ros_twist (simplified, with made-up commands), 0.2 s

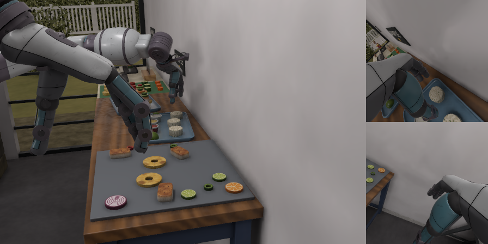R 582 -329 311, 1 0 -100, 100 0 1, 119, tips 21 -14 152, 30 130 154, 6 130 155. L 763 630 114, 0 1 -100, -29 -96 -1, 84, tips 21 -6 153, 34 -110 155, 9 -110 155. Camera 679 -806 496, 7 94 -33, 100 -9 -3

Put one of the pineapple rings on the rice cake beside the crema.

right_twist: {linear: {x: 0.000, y: 0.000, z: 0.000}, angular: {x: 0.00, y: 0.00, z: 0.00}}
right_gripper: {position: 0.119}
right_thumb: {thumb_x: 0.000, thumb_y: 0.000, thumb_z: 0.000}
right_index: {index_x: 0.000, index_y: 0.000, index_z: 0.000}
right_middle: {middle_x: 0.000, middle_y: 0.000, middle_z: 0.000}
left_twist: {linear: {x: -0.050, y: -0.220, z: 0.114}, angular: {x: 0.00, y: -0.02, z: -0.22}}
left_gripper: {position: 0.084}
left_thumb: {thumb_x: 0.000, thumb_y: 0.000, thumb_z: 0.000}
left_index: {index_x: 0.000, index_y: 0.000, index_z: 0.000}
left_middle: {middle_x: 0.000, middle_y: 0.000, middle_z: 0.000}
